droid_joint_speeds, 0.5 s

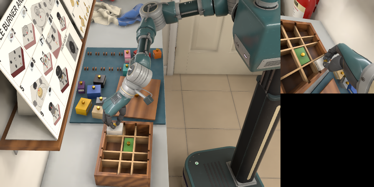R joints 73 20 -92 91 37 -63 64, 593 76 90, 5 -2 -100, 95 32 4, 5, tips 15 35 124, 24 55 125, 6 56 126, -9 40 60, -20 37 56. Torso joints 744. Base. Camera 647 893 1043, -13 -70 -70, -98 19 0

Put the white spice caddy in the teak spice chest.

[-0.04, -0.01, -0.01, -0.03, -0.04, 0.04, 0.01, 1.00, 0.000, 0.000, 0.000, 0.000, 0.000, 0.000, 0.000, 0.000, 0.000, 0.000, 0.000, 0.000, 0.000, 0.000, 0.000, 0.000, 0.000, 0.000, 0.000]
